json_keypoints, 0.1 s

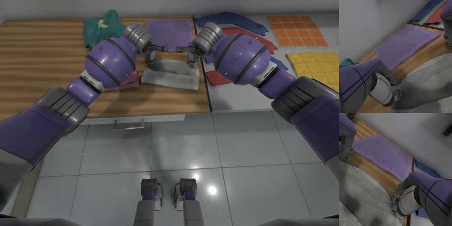R 618 -98 779, -3 0 -100, 100 -1 -3, 0, tips 16 45 122, 21 57 126, 4 55 125, -13 51 122. L 628 80 775, -3 0 -100, -100 1 3, 6, tips 16 -39 122, 21 -59 124, 4 -61 124, -13 -58 122. Base. Head 0 66. Camera 154 0 1262, 41 0 -91, 0 -100 0
{"right": {"points": [622.0, -98.3, 898.5, 608.3, -97.8, 778.9, 628.3, -98.0, 778.2], "thumb": [16.5, 44.7, 122.0], "index": [21.4, 57.4, 125.7], "middle": [4.1, 55.2, 125.1], "ring": [-13.0, 50.9, 122.1]}, "left": {"points": [631.2, 80.2, 895.0, 615.2, 80.3, 775.3, 640.9, 80.1, 774.7], "thumb": [16.4, -39.0, 122.0], "index": [20.6, -58.6, 124.4], "middle": [4.0, -60.9, 124.2], "ring": [-12.8, -57.7, 121.9]}, "base": [0.0, 0.0, 0.000], "head": [0.001, 1.150]}

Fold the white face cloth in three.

{"right": {"points": [622.2, -98.2, 897.7, 608.4, -97.7, 778.0, 628.4, -97.8, 777.4], "thumb": [18.7, 67.2, 110.6], "index": [20.1, 39.6, 117.7], "middle": [4.7, 46.6, 120.9], "ring": [-13.0, 51.2, 122.0]}, "left": {"points": [629.3, 80.2, 893.9, 616.0, 80.3, 774.3, 636.0, 80.1, 773.7], "thumb": [16.4, -44.0, 121.0], "index": [20.6, -53.6, 123.4], "middle": [4.0, -58.0, 124.3], "ring": [-12.8, -56.5, 121.9]}, "base": [0.0, 0.1, 0.000]}
